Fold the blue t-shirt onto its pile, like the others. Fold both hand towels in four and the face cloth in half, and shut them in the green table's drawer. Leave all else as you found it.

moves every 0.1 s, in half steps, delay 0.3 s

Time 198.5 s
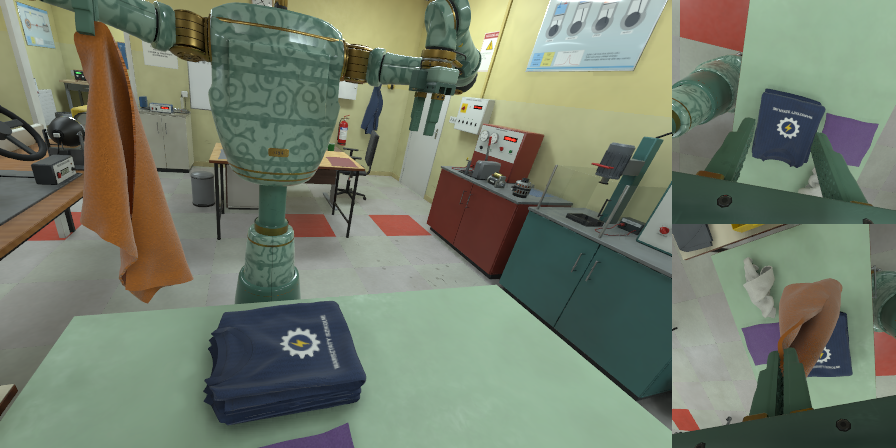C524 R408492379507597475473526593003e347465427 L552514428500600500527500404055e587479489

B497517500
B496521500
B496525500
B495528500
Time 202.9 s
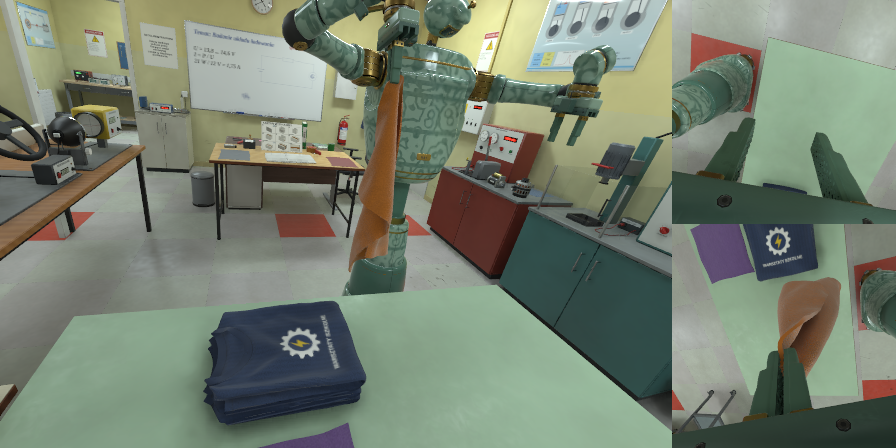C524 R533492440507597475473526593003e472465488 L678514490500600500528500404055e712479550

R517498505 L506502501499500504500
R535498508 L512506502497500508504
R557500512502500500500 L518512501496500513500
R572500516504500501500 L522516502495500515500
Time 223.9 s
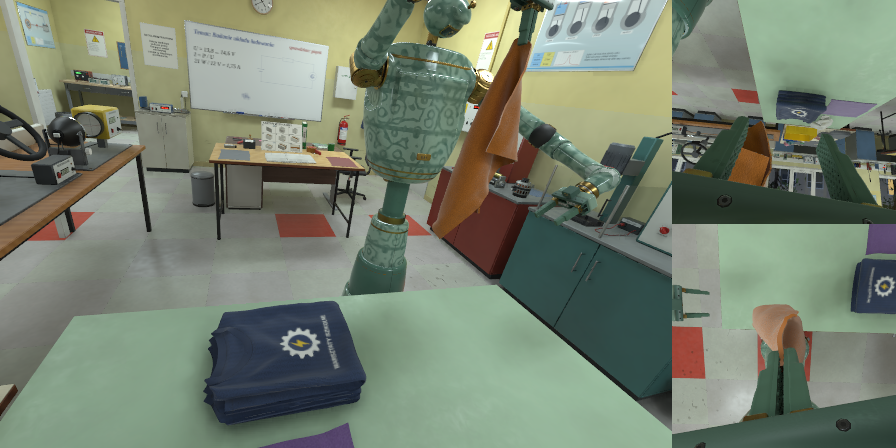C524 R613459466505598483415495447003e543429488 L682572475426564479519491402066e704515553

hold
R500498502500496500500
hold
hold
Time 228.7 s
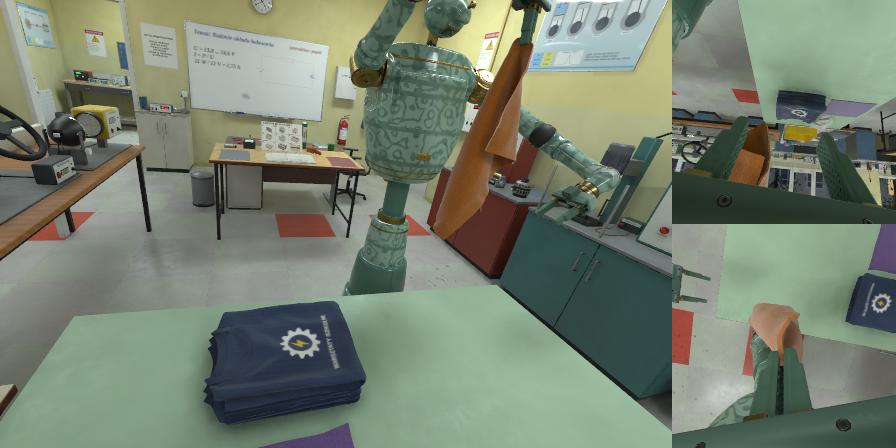C524 R614459467505598483424493435003e544429489 L682572475426564479519491402066e704515553

hold
hold
hold
hold
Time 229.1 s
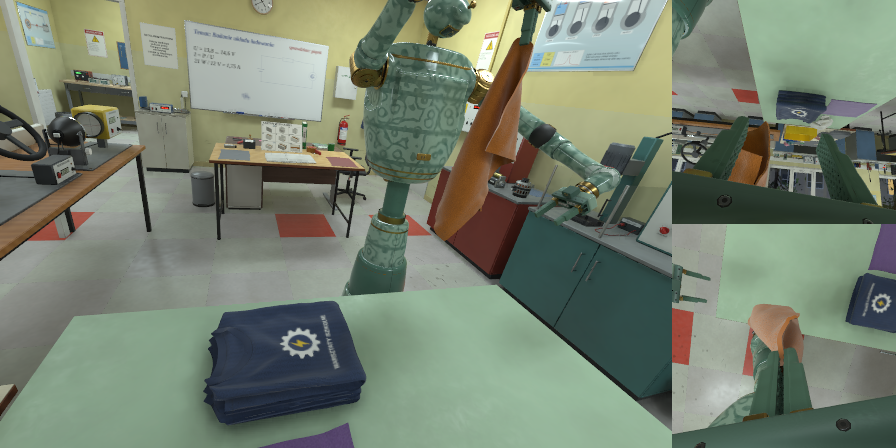C524 R614459467505598483424493435003e544429489 L682572475426564479519491402066e704515553

hold
hold
hold
R500500502500496502500 L493496503500500502500
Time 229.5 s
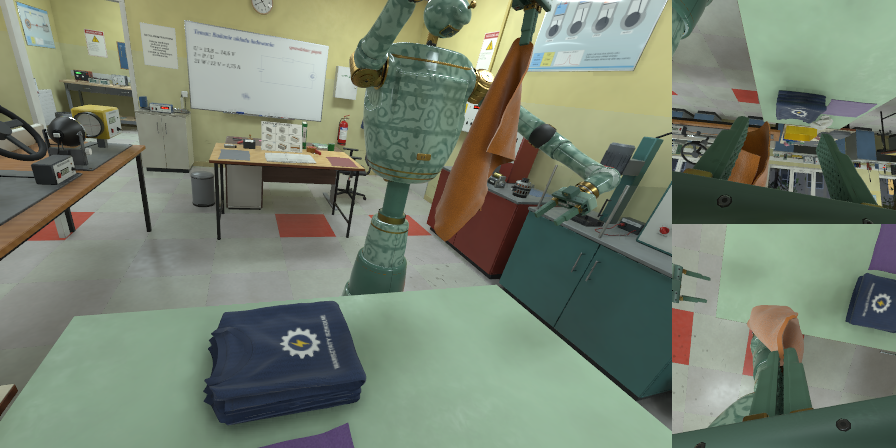C524 R614459467505598483424493435003e544429489 L682572475426564479519491402066e704515553

R500500502500490502500 L487494506501500506497
R502498502499484504500 L480492509502500511500
R502498502499480504500 L476490510502502514500
R504498503499478504500 L474490512502502514500
R504498501497478504500 L472490511502502514497
R502498500497478504500 L472490509501502516500
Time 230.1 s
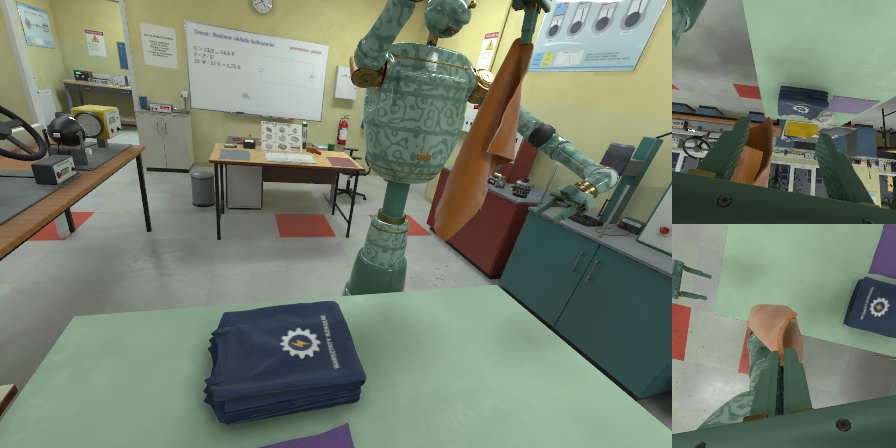C524 R614459467505598483429492431003e545428489 L679571476424561480520492402063e704515554

R502500502500478502500 L472490509501502516500
R504500503500478502500 L472490509501502516500
R504500503499478504500 L470492509502502514496
R502498502499478504500 L470494509502502514500
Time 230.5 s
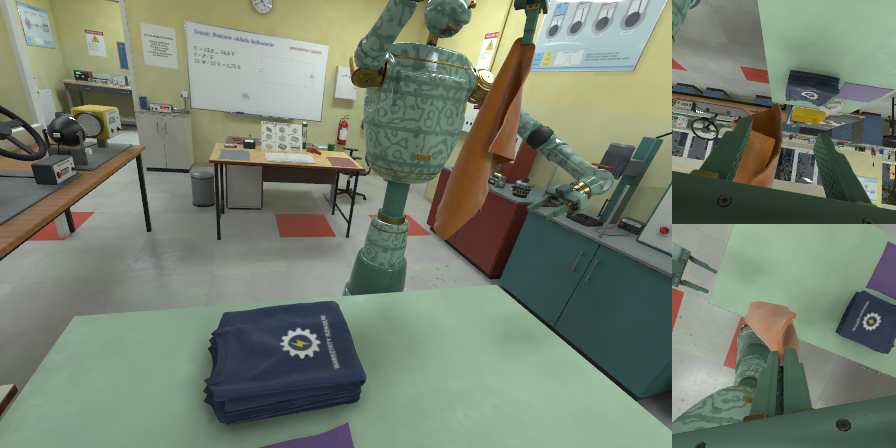C524 R615459467505598483441489420003e546428490 L674569478417553481519495402060e703517555

R504498503499478504500 L472494507499502516500
R504498503497480504500 L472494507499502516500
R504498503497480504500 L470494507500502514500
R502498502499478504500 L470494507500500514500
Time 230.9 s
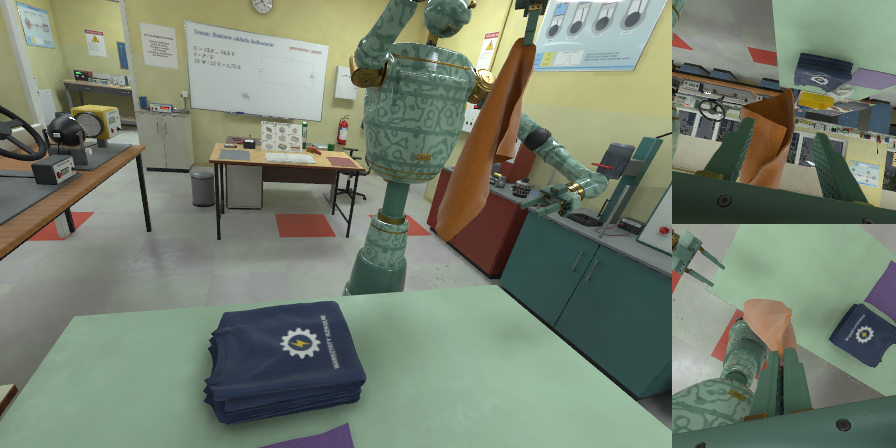C524 R616459467505599484454488412003e546428490 L668567480412544483518498402056e702519556

R502500502499478504500 L471494505498500514497
R502500502499478504500 L471494505498500512500
R504500503499478504500 L471496505498500512500
R504498503499478504500 L471496505498500514500
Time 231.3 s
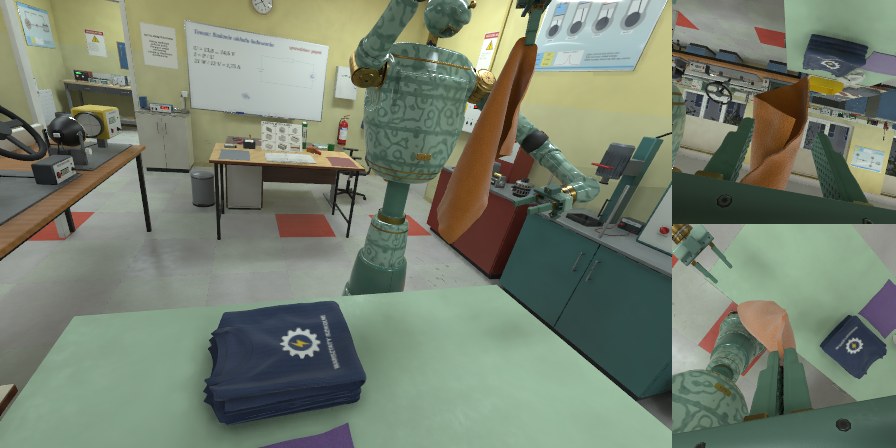C524 R617459467505598483469486406003e547428491 L662566481407533484517500401056e700522557

R502498502497478504500 L471496505498500514500
R502498502497478504500 L471496505498500514500
R502500502500478502500 L471494503498500514497
R504500503499478504500 L469496503498500512500
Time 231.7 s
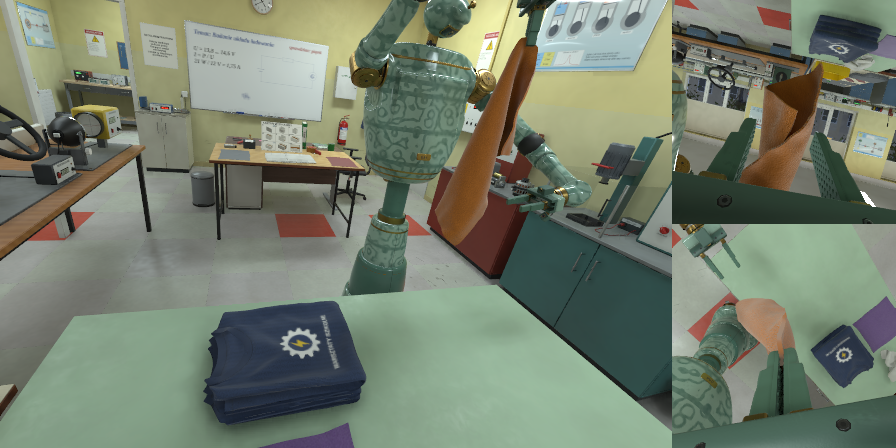C524 R617459468504599484484485402003e548427492 L656566482404524483517500401053e699525558

R504498501499480504500 L471496503498500512500
R504498503500482502500 L475496504498500510500
R502498502498486502500 L483498503499500508500
L490498500
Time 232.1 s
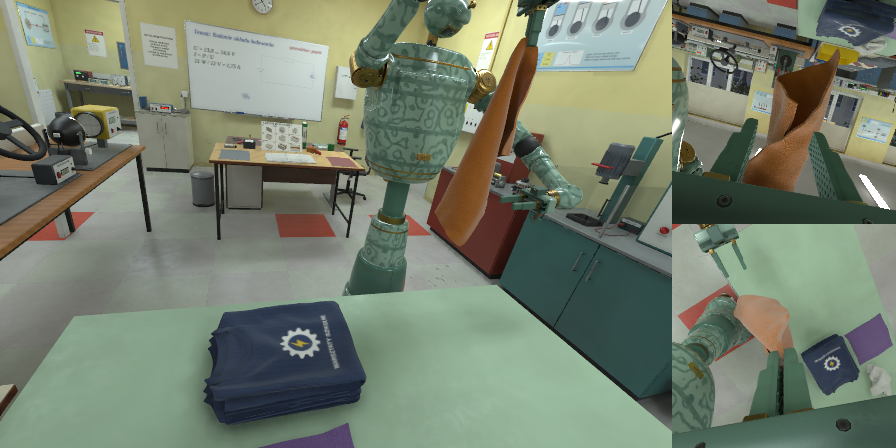C524 R618459468505599484500483401003e549427492 L650565483403515483517500401050e696528559

hold
hold
hold
hold
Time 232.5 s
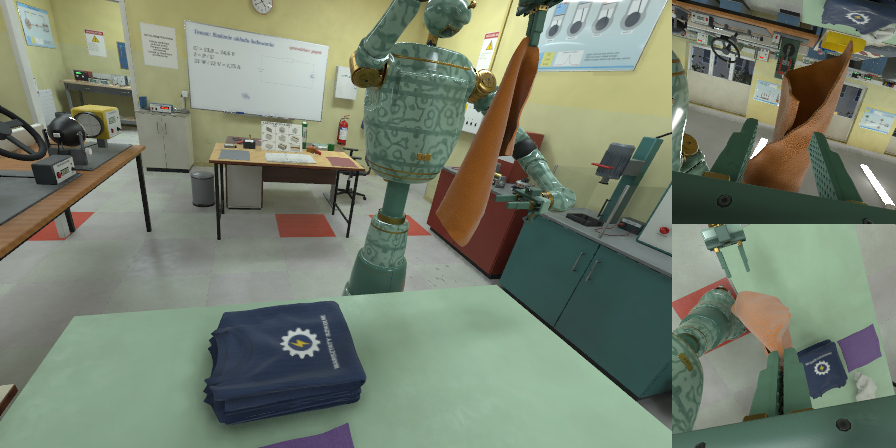C524 R619459468505598483510483402003e549427493 L646564483402509483517500401050e694530559

hold
hold
hold
hold
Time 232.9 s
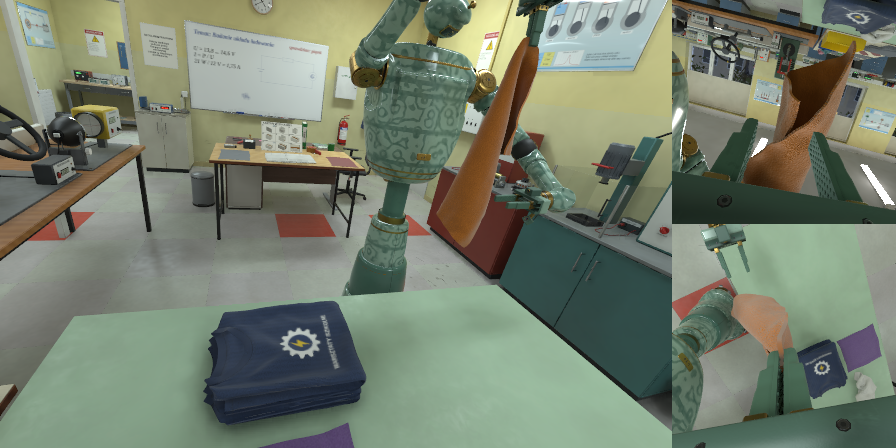C524 R619459468505598483510483402003e549427493 L646564483402509483517500401050e694530559

hold
hold
hold
hold
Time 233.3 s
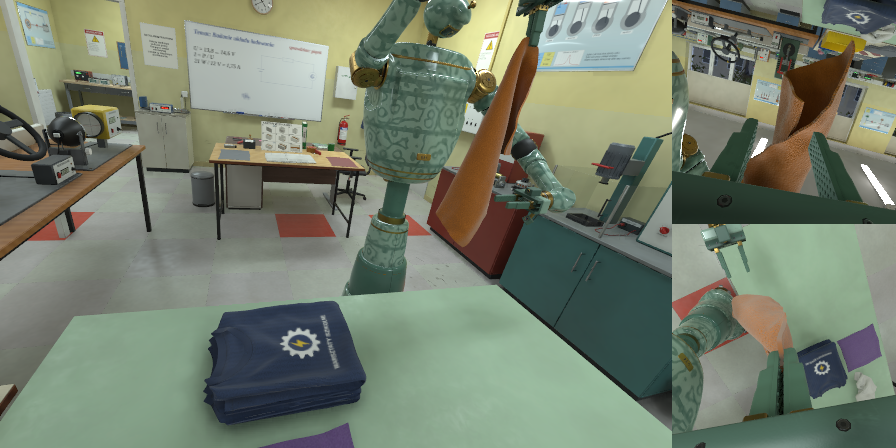C524 R619459468505598483510483402003e549427493 L646564483402509483517500401050e694530559

hold
hold
L495498493500504502497
L488498486500508502500
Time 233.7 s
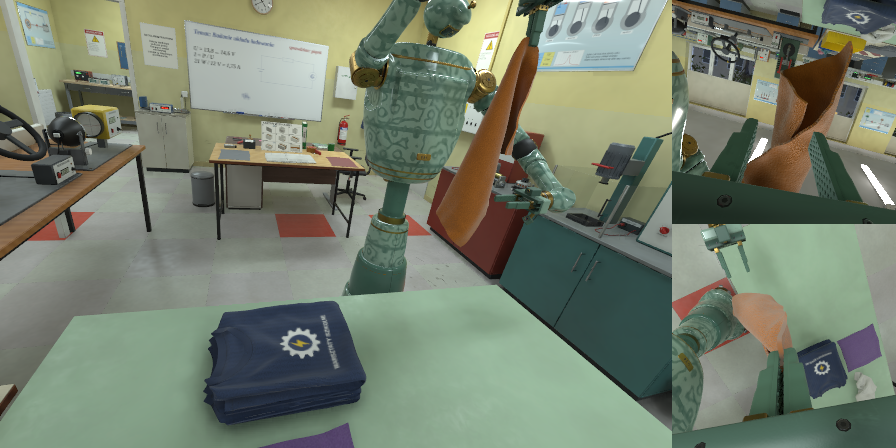C524 R619459468505598483510483402003e549427493 L646564483402509483517500401050e694530559

L480500474500512502497
L473500469500514502494
L469498470500516502500
L467500478500518502500
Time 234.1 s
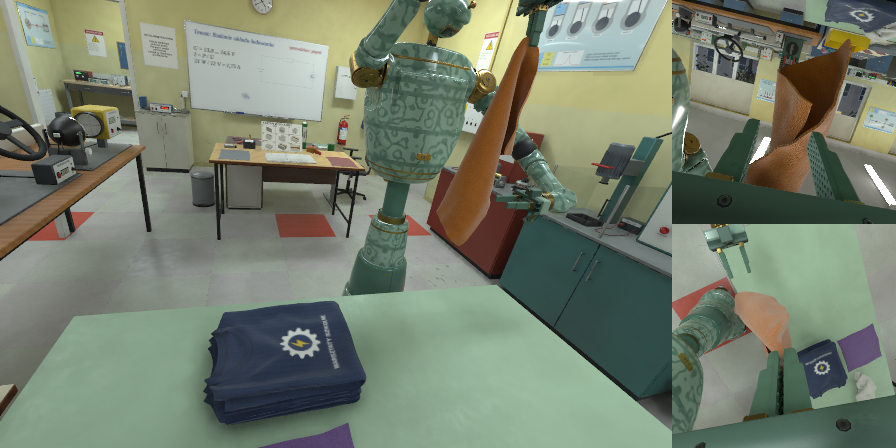C524 R619459468505598483510482402003e549427493 L645564482401508486514500401047e693530555

L468500488500514502500
L466500496500510502500
L464500500
L462500499500502500497
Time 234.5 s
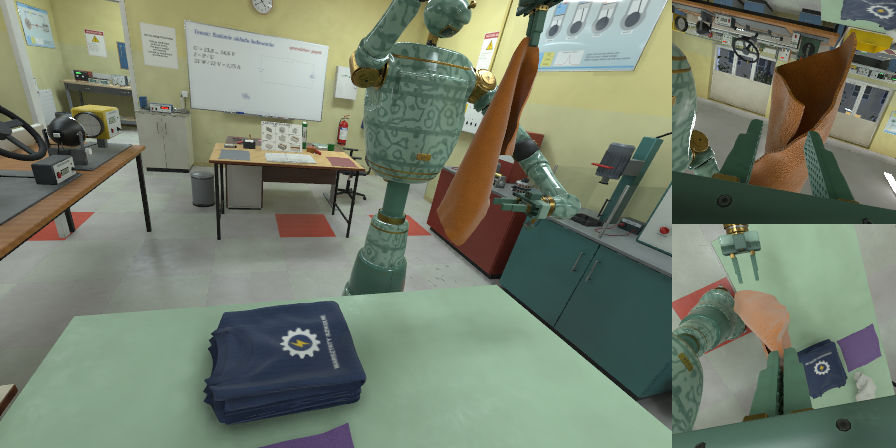C524 R619459468505598483510483402003e549427493 L639564476400506498502500400041e686529542

L461500501
L459502501
L457502501
L457502503
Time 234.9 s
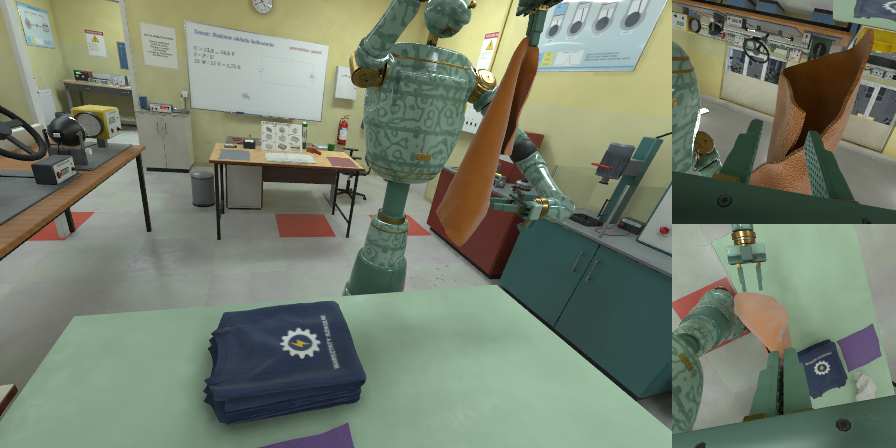C524 R619459468505598483510483402003e549427493 L630565475400505502498500400038e682531539

L463500502
L473500502
L486500502
hold
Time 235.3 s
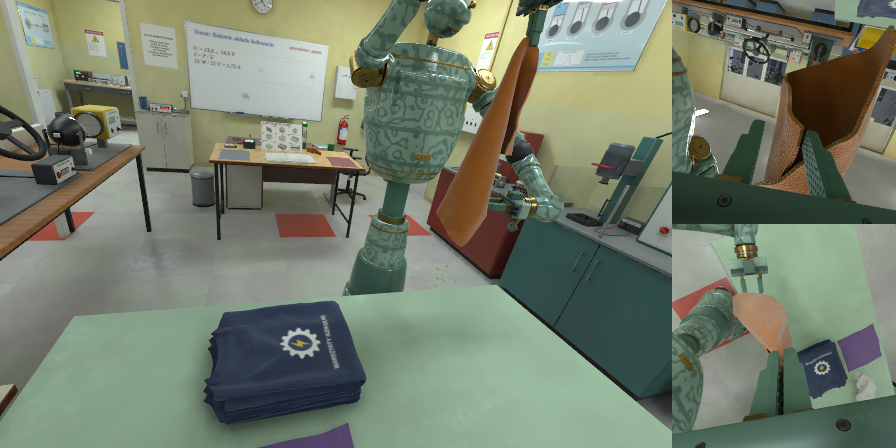C524 R619459468505598483510483402003e549427493 L622565475400505502498500400038e680533540

hold
hold
hold
L500498502
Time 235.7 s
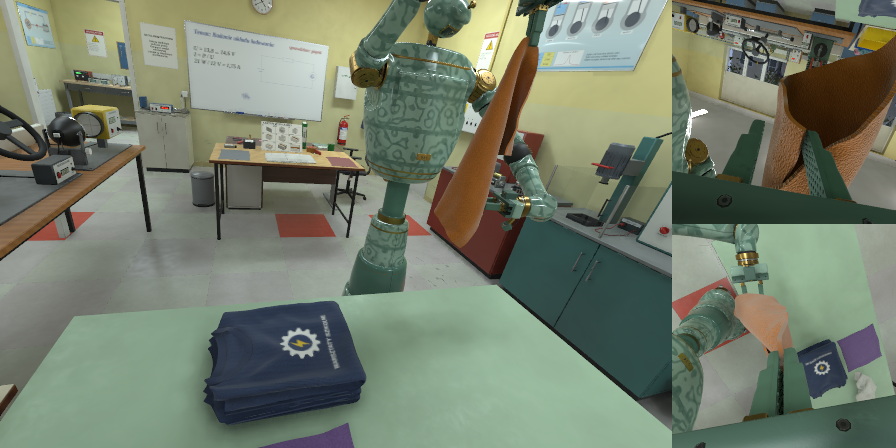C524 R619459468505598483510483402003e549427493 L619565475400505502498500400038e679534541

hold
hold
hold
hold
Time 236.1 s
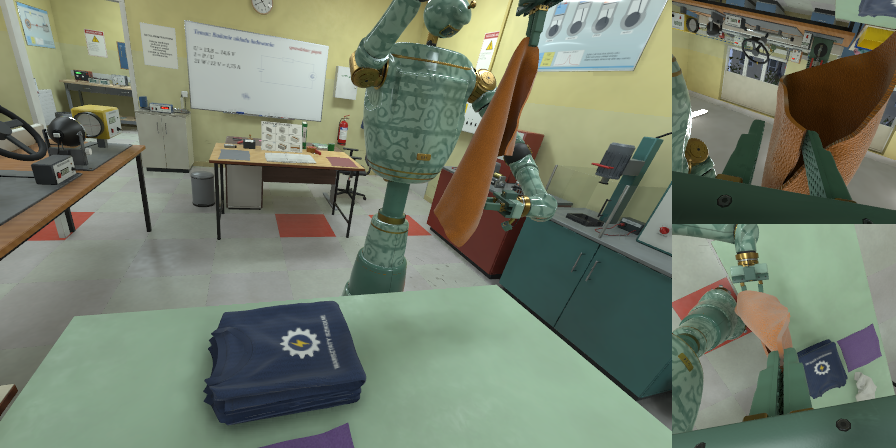C524 R619459468505598483510483402003e549427493 L619565475400505502498500400038e679534541

hold
hold
hold
hold
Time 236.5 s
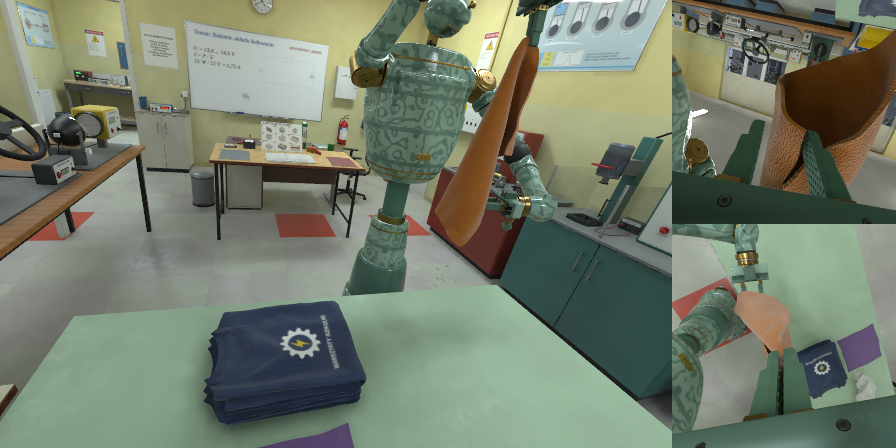C524 R619459468505598483510483402003e549427493 L619565475400505502498500400038e680534541

hold
hold
hold
hold
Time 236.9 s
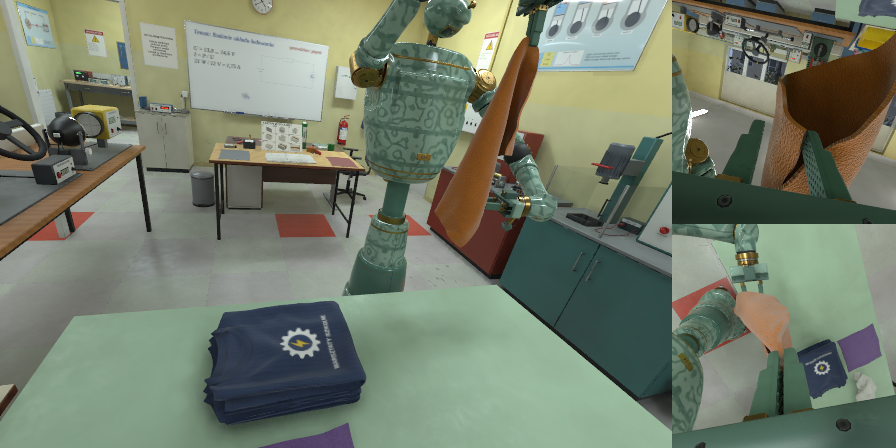C524 R619459468505598483510483402003e549427493 L619565475400505502498500400038e680534541

hold
hold
hold
hold
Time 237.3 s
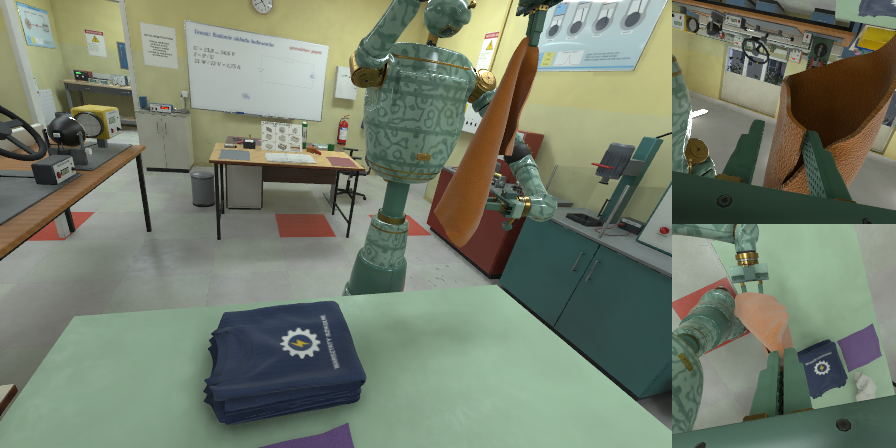C524 R619459468505598483510483402003e549427493 L619565475400505502498500400038e680534541

hold
hold
hold
hold
hold
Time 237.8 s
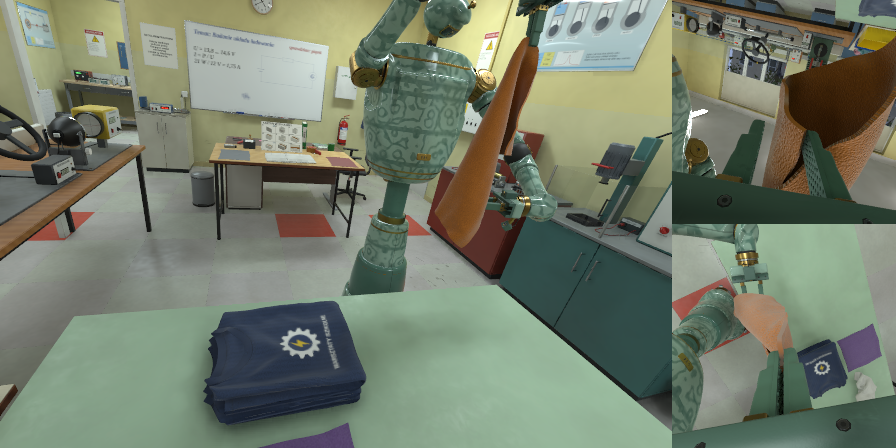C524 R619459468505598483510483402003e549427493 L619565475400505502498500400038e680534541

hold
hold
hold
hold
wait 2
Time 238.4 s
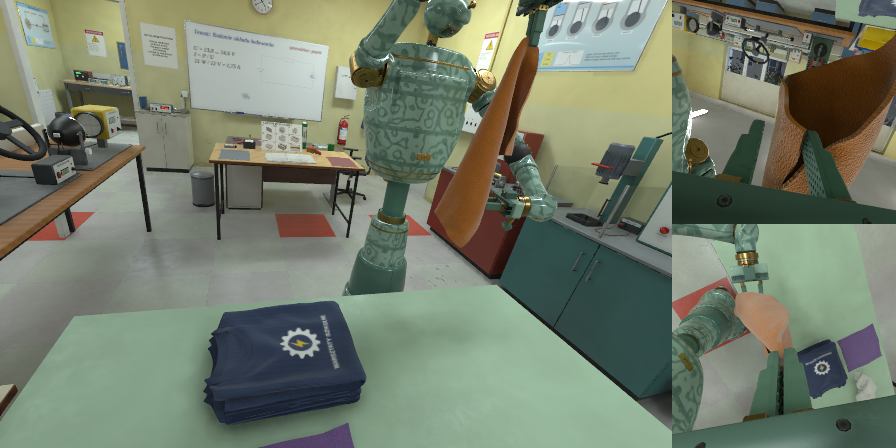C524 R619459468505598483510483402003e549427493 L619565475400505502498500400038e680534541

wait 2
L498500502500500500487
L497502504500500500480
L495502505
L493502505
L491502505
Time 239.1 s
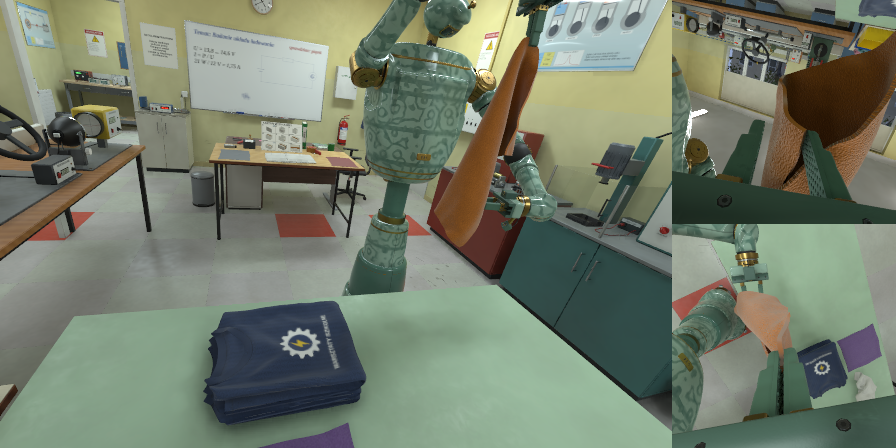C524 R619459468505598483510483402003e549427493 L619565476400505502498500400023e679534541

L491500503
L489500502
L487500502
L487500502
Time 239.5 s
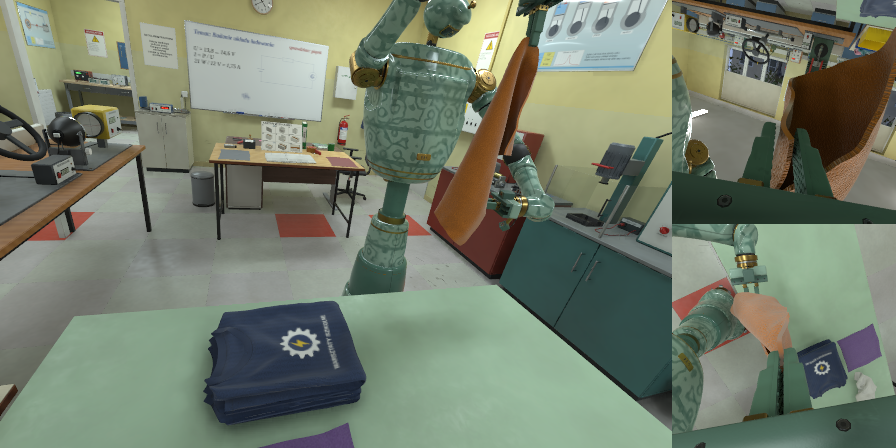C524 R619459468505598483510483402003e549427493 L617566476400505502498500400018e679535542

L487498502
L487500502
L490500500
hold
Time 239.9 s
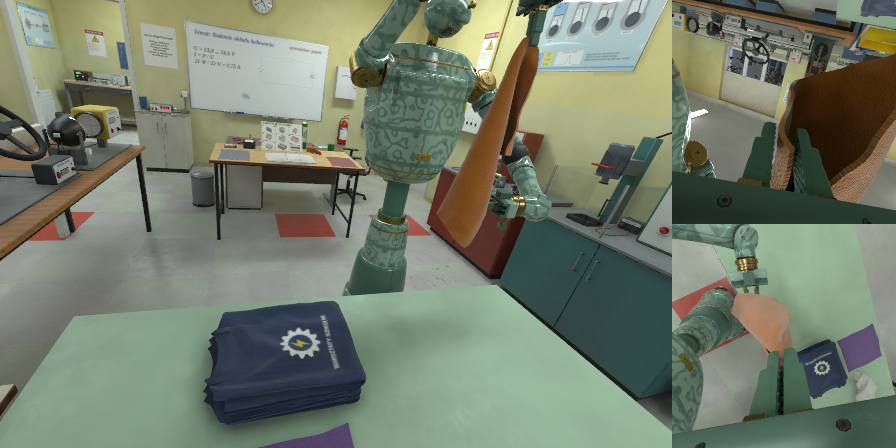C524 R619459468505598483510483402003e549427493 L615566477400505502498500400018e679535542

L498498502
hold
hold
hold
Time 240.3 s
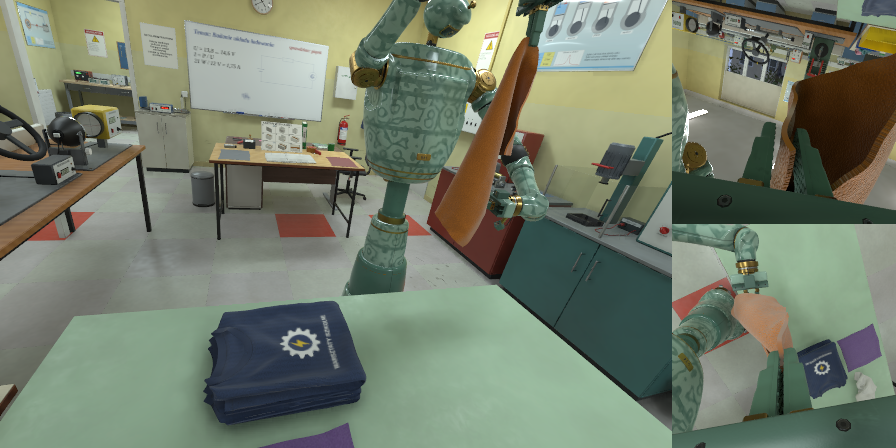C524 R619459468505598483510483402003e549427493 L613566477400505502498500400018e678536542

hold
hold
hold
hold
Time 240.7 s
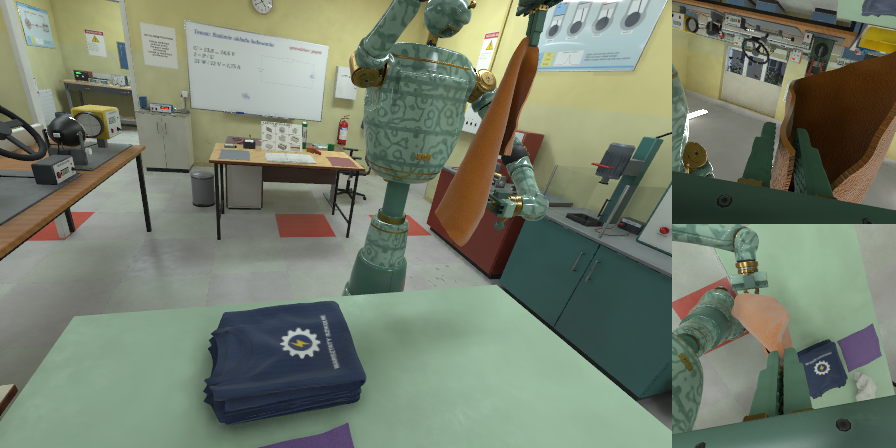C524 R619459468505598483510483402003e549427493 L613566477400505502498500400018e678536542

hold
hold
hold
hold
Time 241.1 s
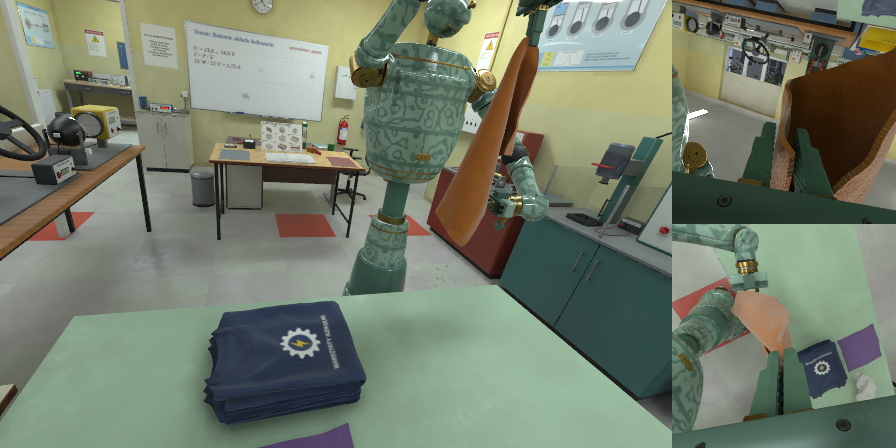C524 R619459468505598483510483402003e549427493 L613566477400505502498500400018e678536542

hold
hold
hold
hold
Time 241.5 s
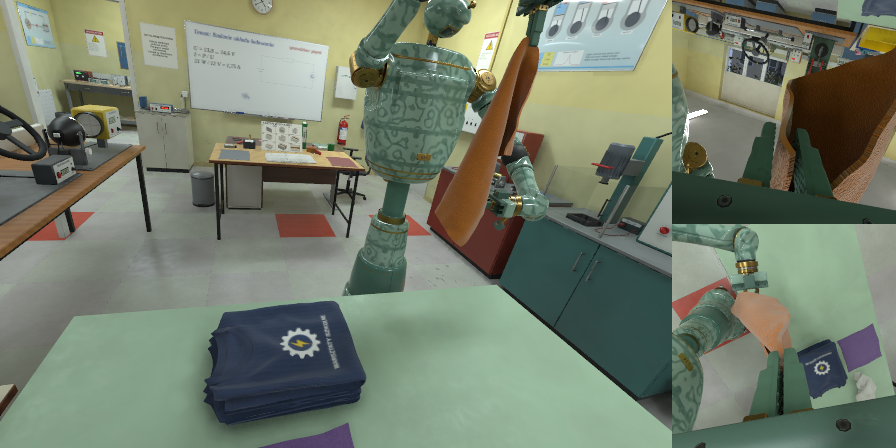C524 R619459468505598483510483402003e549427493 L613566477400505502498500400018e678536542

hold
hold
hold
hold
hold
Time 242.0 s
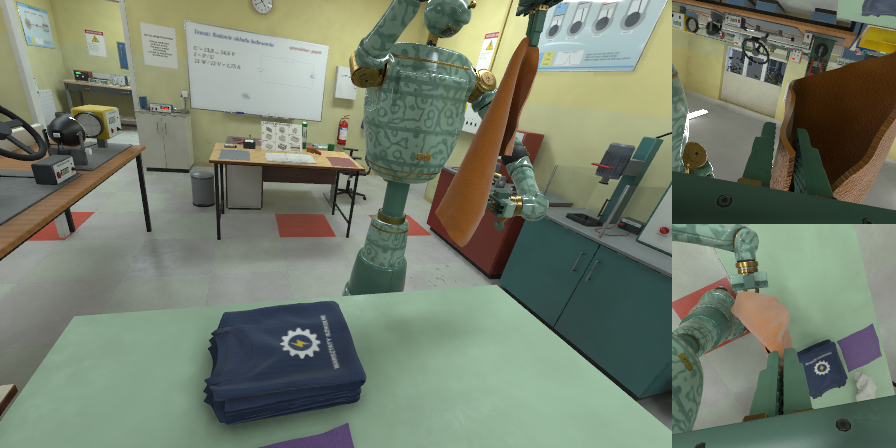C524 R619459468505598483510483402003e549427493 L613566477400505502498500400018e678536542

hold
hold
hold
hold
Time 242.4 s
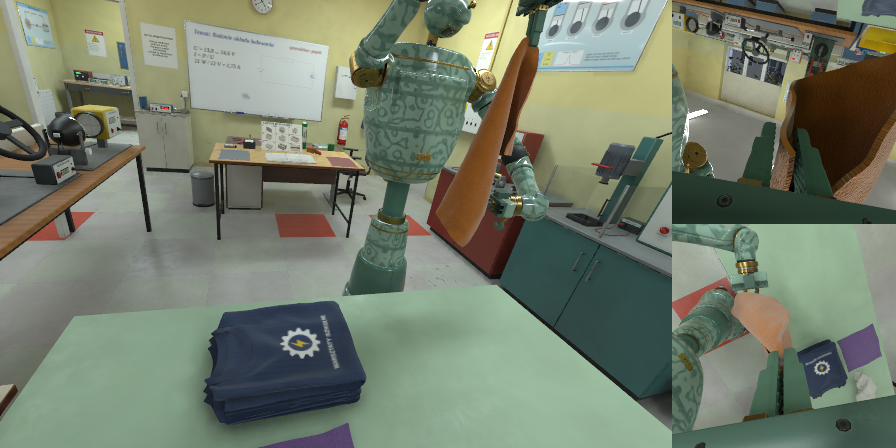C524 R619459468505598483510483402003e549427493 L613566477400505502498500400018e678536542

L500500500500500500482
hold
hold
hold
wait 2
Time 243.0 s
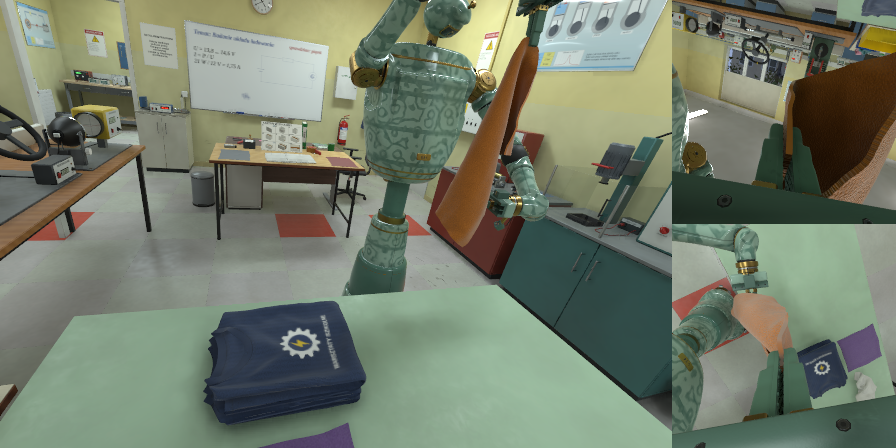C524 R619459468505598483510483402003e549427493 L613566477400505502498500400003e678536542

hold
hold
hold
R498500502500506498500 L503496505500498498500
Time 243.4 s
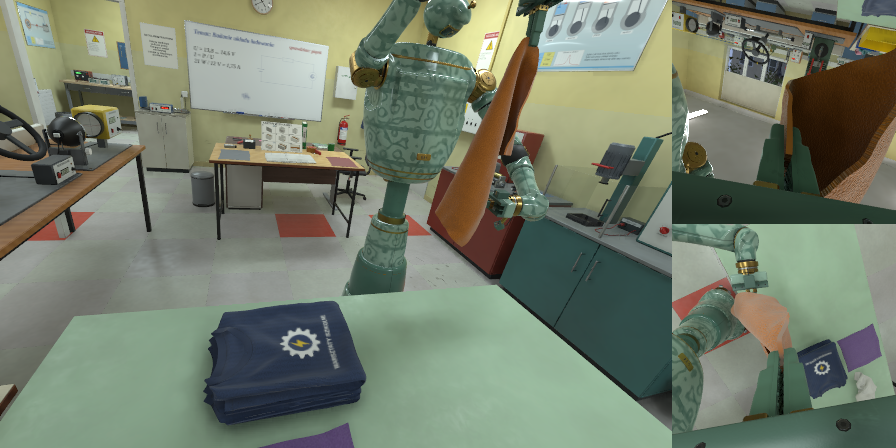C524 R619459468505598483510483402003e549427493 L613566477400505502498500400003e678536542

R494500501502514498500 L507492507501498494500
R492498501503524496500 L511488508499498492500
R490498500501530494500 L514486511500496490500
R488500500501534494500e488506488 L516482511500496490500
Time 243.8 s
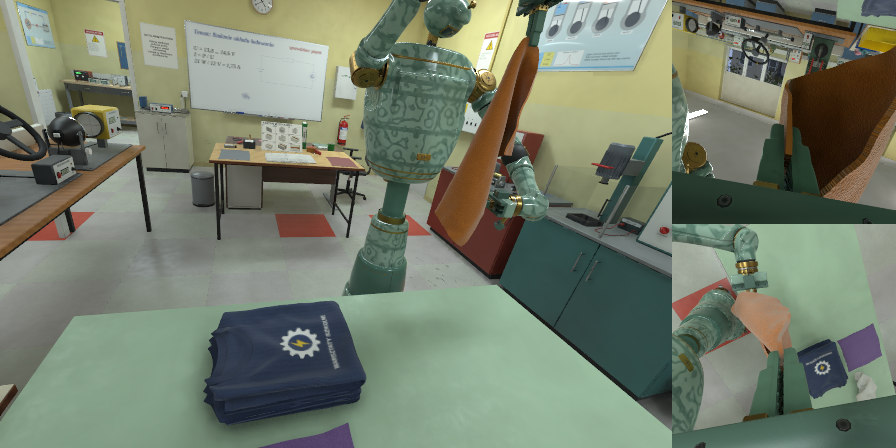C524 R618459468505598483508483402003e549427493 L613566477400506502498500400003e679536543

R486502500503534494500 L516480511500496490500
R484502497503536494500 L516480511500496490500
R484502499501536496500 L516480511502494490500
R484502499501536494500 L516478511502494490500
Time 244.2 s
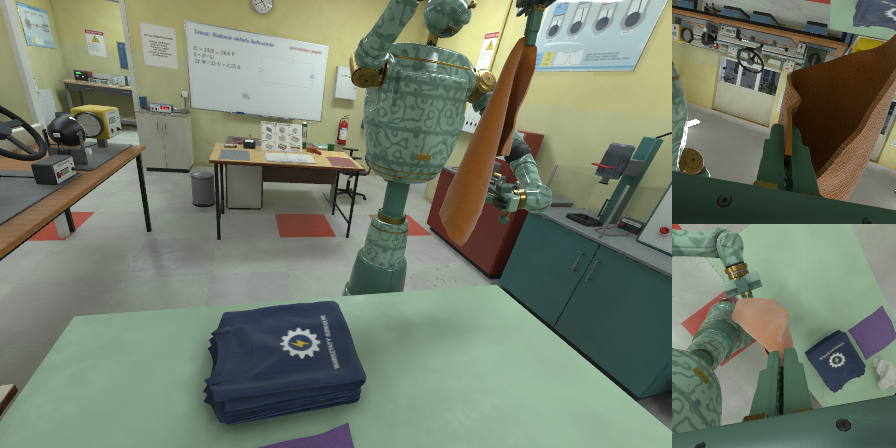C524 R617459468505598483487484402003e547428491 L616563479401513499501500400003e684534547

R484502501501534494500 L518478511500496490500
R480502501503534494500 L518476511500496490500
R480502501503536494500 L517476509500496490500
R480504501503536494500 L517476509500496490500
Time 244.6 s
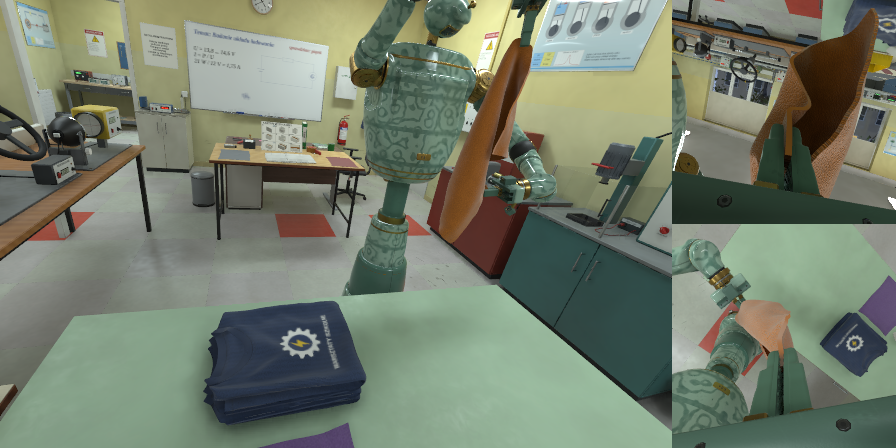C524 R613460467505598483462486409003e543428489 L620559481402520496504501400003e690531552

R480504499503534494500 L519474509502494490500e521484520
R480504501501534494500 L519474509502494488500e521484520
R478504500501534494500 L519474509500496488500
R476504500503534496500 L521472510500496486500
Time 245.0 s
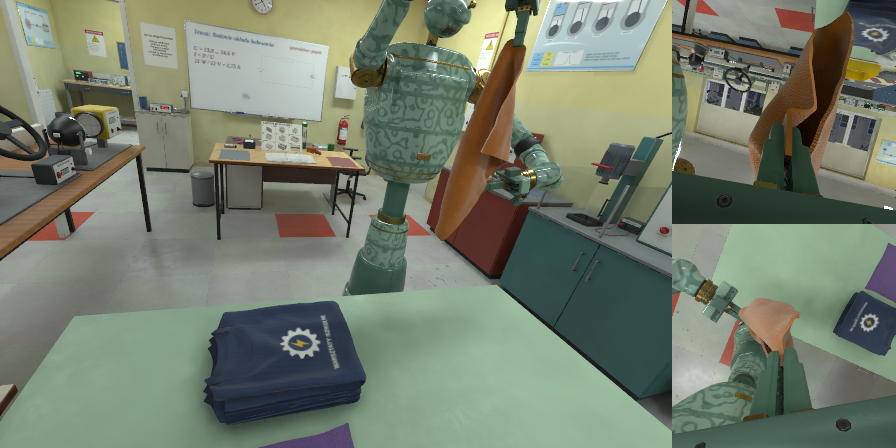C524 R609461467505598483439490421003e539429487 L624554483404528493507500400003e696527556

R476506500503536496500 L521472510503496482500
R473508502501536494500 L523472508504496478500
R471510501501534494500 L525470508504496478500
R469512501503534494500 L525468510504496478500
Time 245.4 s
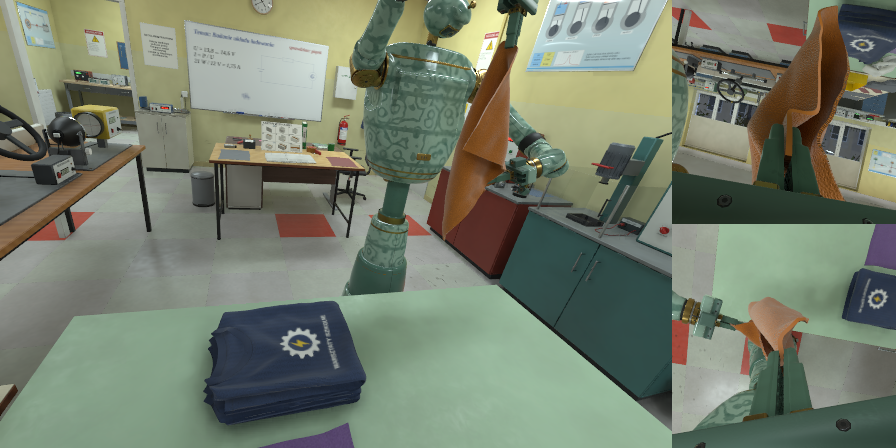C524 R605462467505598483422494438003e534430485 L628548485408537490511500401003e701523559

R467512501503534494500 L525466510504496478500
R465512500503534494500 L525466508504496478500
R465514502503536494500 L525464508503498480500
R465516502503536494500 L525462508503498480500
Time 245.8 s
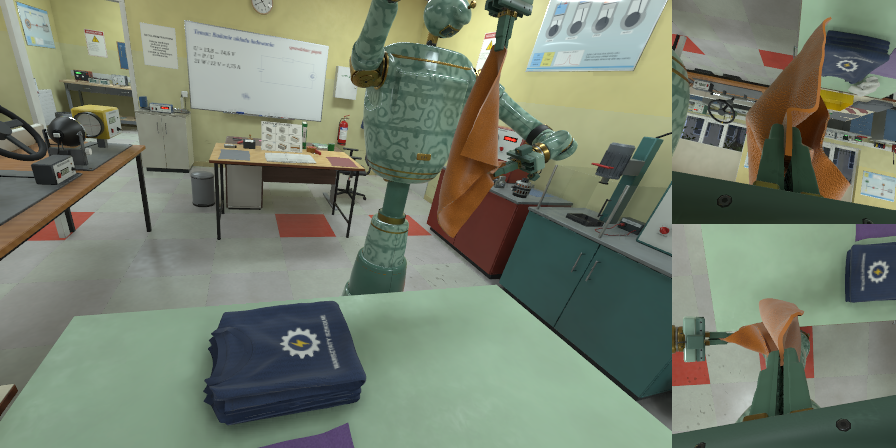C524 R599465467505598483408498460003e528432483 L633542487415551489514501401003e706515561

R465516502501534494500 L525462508504496478500
R465516502501534496500 L523464508504496478500
R463518502503534496500e468524488 L523464508504496478500
R464518500503536494500 L521462508504496478500
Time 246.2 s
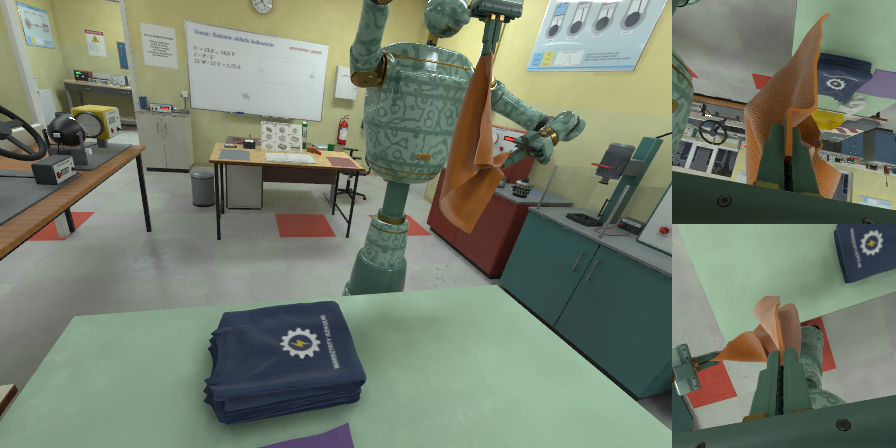C524 R592468467505598484401503485003e521435480 L639535489424564488516501401003e710507561

R465518500503536494500 L519462507504496478500
R465518500503534494500 L517464507503496480500
R467516502503534494500 L515464509501496480500
R467516502501534494500 L513464508500496478500
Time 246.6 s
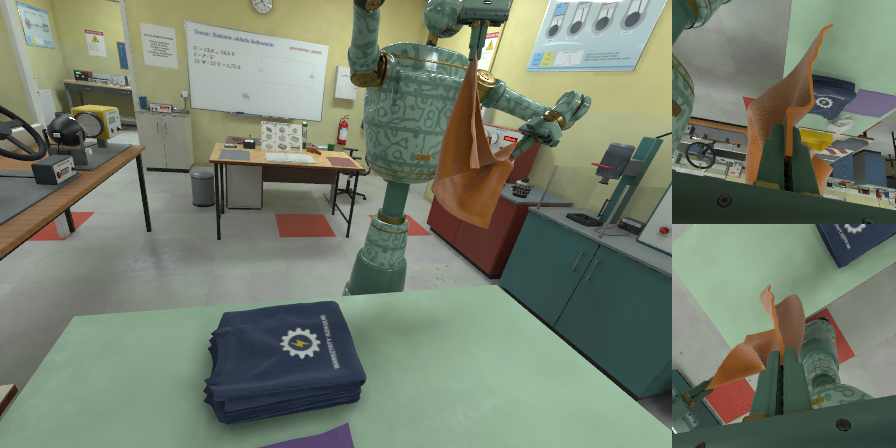C524 R585472467505598483401507510003e514440478 L643527490435575488519500402003e712499560

R467518502501534496500 L511464508500496478500
R467518501503534494500 L511464508500496478500
R469518501503536494500 L511464506500496478500
R469518501503536494500 L511464506499494480500
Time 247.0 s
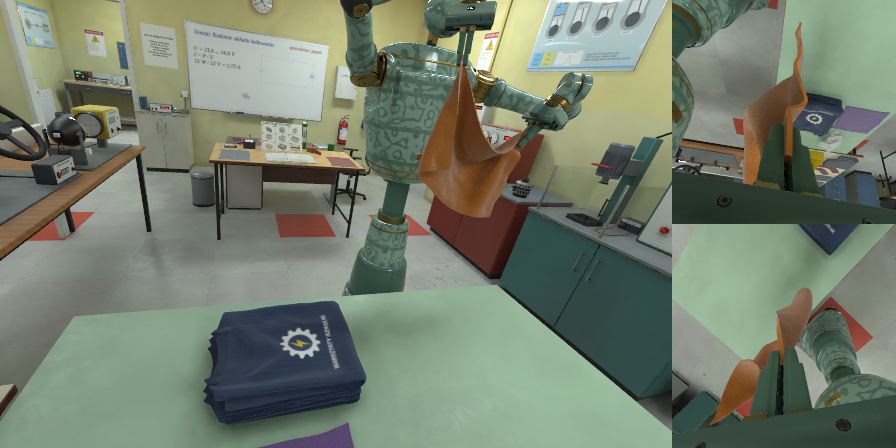C524 R578475467505598483407511535003e507444477 L647520492448585487521498402003e713493557

R467518501501534494500 L511464508499494480500
R467518501501534494500 L511464508500496478500
R467520502503534496500 L511462508500496478500
R467520501503536496500 L509462506500496478500
